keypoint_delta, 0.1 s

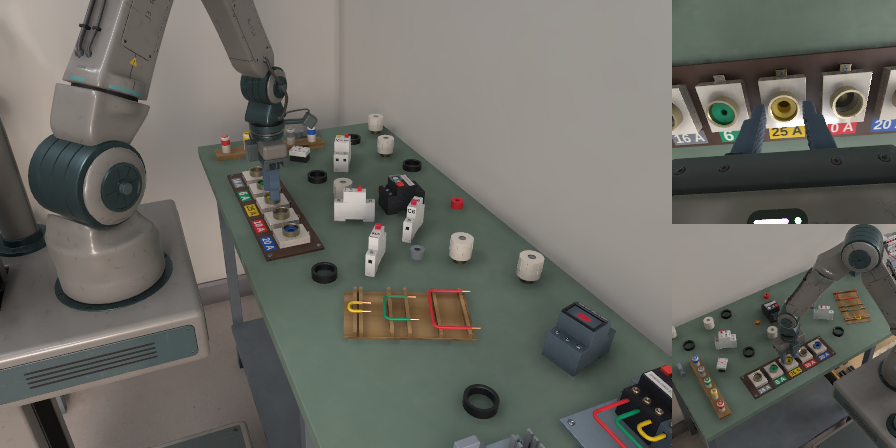R -136 532 1011, 0 100 0, 36 0 -93, 38. Base. Camera 1378, 0 52 85, 100 0 0

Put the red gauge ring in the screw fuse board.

hold
